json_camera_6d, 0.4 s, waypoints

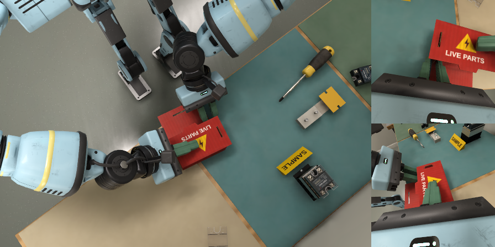R 16 53 824, 76 -20 62, 39 90 -18, 0. L 66 -7 891, 29 73 62, -90 43 -9, 16. Base. Camera 894, 0 -20 -98
{"right": {"position": [0.016, 0.053, 0.824], "rotation": [0.524, -0.382, -0.761, 0.390, 0.902, -0.184], "gripper": 0.000}, "left": {"position": [0.066, -0.007, 0.891], "rotation": [0.332, 0.535, -0.777, -0.899, 0.429, -0.089], "gripper": 0.016}, "base": [0.000, 0.000, 0.000]}

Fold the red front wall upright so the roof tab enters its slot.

{"right": {"position": [0.015, 0.053, 0.826], "rotation": [0.528, -0.382, -0.758, 0.390, 0.903, -0.183], "gripper": 0.000}, "left": {"position": [0.007, -0.057, 0.883], "rotation": [0.293, 0.446, -0.846, -0.899, 0.429, -0.086], "gripper": 0.000}, "base": [0.000, 0.000, 0.000]}
